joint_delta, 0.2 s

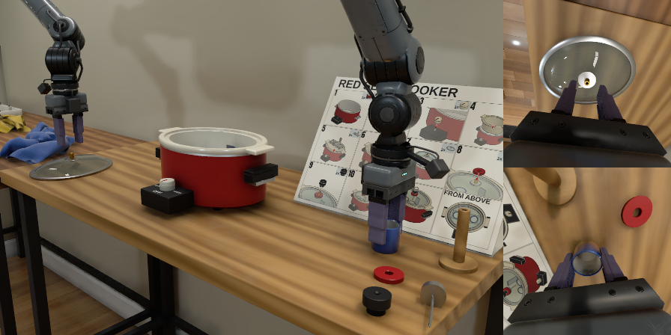R joints 68 65 -123 71 -37 7 9, 370 -571 33, 0 0 -100, -100 -5 0, 48. L joints 66 65 -124 125 -44 -37 49, 213 301 83, 0 0 -100, 100 5 0, 40. Torso joints 696. Base. Camera -361 -991 369, 67 69 -26, 72 -70 0

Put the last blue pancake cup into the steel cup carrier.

R524522504532475486496496 L499498500500500500501500 B500500500
